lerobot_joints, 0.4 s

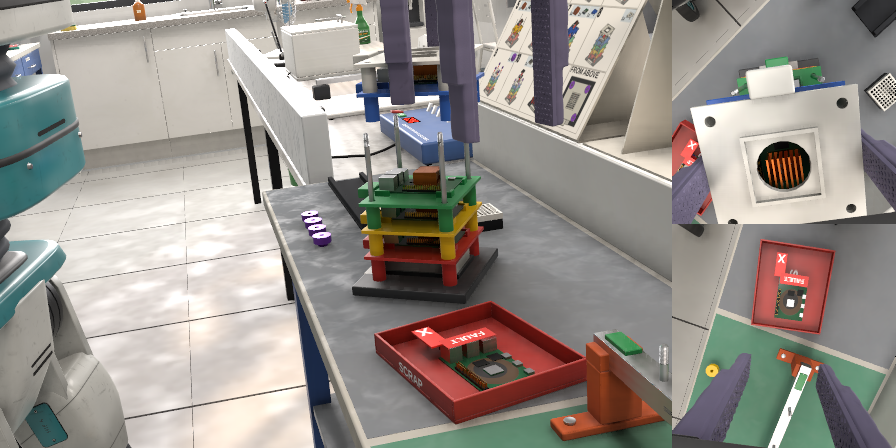R joints 105 29 -101 55 103 -95 90, 601 -265 248, 0 0 -100, 91 42 0, 64. L joints 95 7 -81 59 89 -101 31, 552 34 235, 0 0 -100, 37 93 0, 120. Torso joints 384. Base. Camera 510 -901 379, -7 95 -30, 99 4 -11
{"right_j1.pos": 105.0, "right_j2.pos": 29.1, "right_j3.pos": -100.7, "right_j4.pos": 55.0, "right_j5.pos": 102.6, "right_j6.pos": -94.7, "right_j7.pos": 90.3, "right_grip.pos": 50, "left_j1.pos": 94.9, "left_j2.pos": 6.6, "left_j3.pos": -80.9, "left_j4.pos": 59.3, "left_j5.pos": 89.4, "left_j6.pos": -100.9, "left_j7.pos": 31.1, "left_grip.pos": 93, "t1.pos": 384.0, "forward.pos": 0.0, "left.pos": 0.0, "turn_left.pos": 0.0}

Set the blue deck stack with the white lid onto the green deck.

{"right_j1.pos": 105.1, "right_j2.pos": 29.1, "right_j3.pos": -100.7, "right_j4.pos": 55.0, "right_j5.pos": 102.6, "right_j6.pos": -94.7, "right_j7.pos": 90.4, "right_grip.pos": 50, "left_j1.pos": 95.3, "left_j2.pos": 8.4, "left_j3.pos": -82.5, "left_j4.pos": 62.6, "left_j5.pos": 91.1, "left_j6.pos": -99.9, "left_j7.pos": 32.8, "left_grip.pos": 86, "t1.pos": 383.4, "forward.pos": 0.0, "left.pos": 0.0, "turn_left.pos": 0.0}
